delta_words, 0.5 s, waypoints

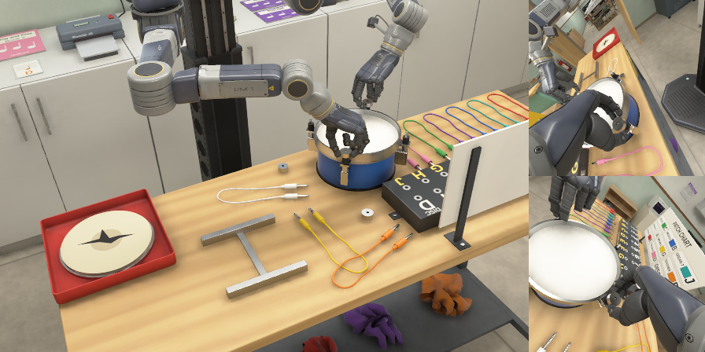R 146 733 1054, 0 100 -1, 99 0 16, 20, tips 14 30 124, 24 64 125, 6 65 125, -10 40 60, -21 40 54. L 233 732 1286, -1 100 0, 82 0 58, 30, tips 14 -24 125, 23 -69 126, 6 -69 125, -10 -40 61, -21 -40 55. Base. Camera 866, -4 60 80, 100 6 0

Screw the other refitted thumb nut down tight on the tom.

R right 1 away 1 tipaway 1 cw 41 close 15t502516495i498491497m500491496r500501498l500501497 L away 1 ccw 41 close 1t500500500i500500500m501500500r500500503l500501504
